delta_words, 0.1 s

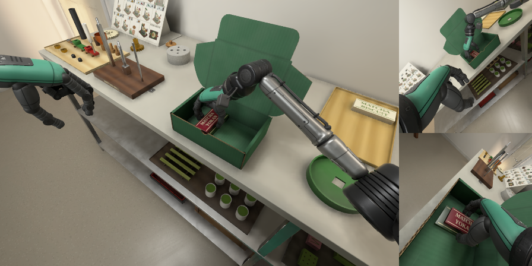R 31 423 437, 0 100 0, -80 0 60, 54, tips 15 12 124, 24 81 125, 7 81 126, -10 41 62, -22 40 56. L -252 258 280, 6 100 6, -76 9 -64, 40, tips 15 -20 124, 23 -74 125, 6 -74 125, -10 -40 66, -21 -39 59. Base. Head 0 41. Camera 1304, 0 74 67, 100 0 0

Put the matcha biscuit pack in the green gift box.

R up 3 open 1t500500500i500500500m500500500r500500502l500500502 L right 0 close 1t500500500i500500501m500500500r500500499l500500500 B500500500
